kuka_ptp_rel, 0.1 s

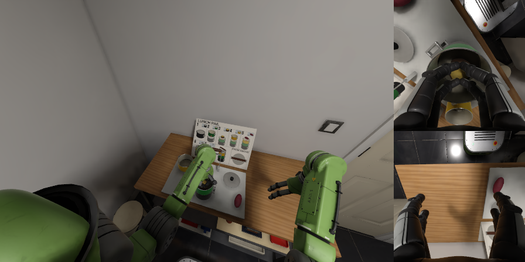R joints 14 -23 92 45 116 153 12, 467 -294 218, 0 0 -100, 0 100 0, 126, tips 18 -74 147, 18 74 147, -18 74 147, -18 -74 147. L joints -14 -17 70 53 49 -134 22, 481 96 119, 1 0 -100, -75 66 0, 0, tips 19 6 146, 18 -6 147, -18 -5 147, -18 7 147. Torso joints 830. Base. Camera 113 24 825, 72 22 -65, 29 -96 0

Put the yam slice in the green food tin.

L: PTP_REL {A1 -0.20, A2 -0.06, A3 0.13, A4 -0.04, A5 0.03, A6 -0.04, A7 0.22}
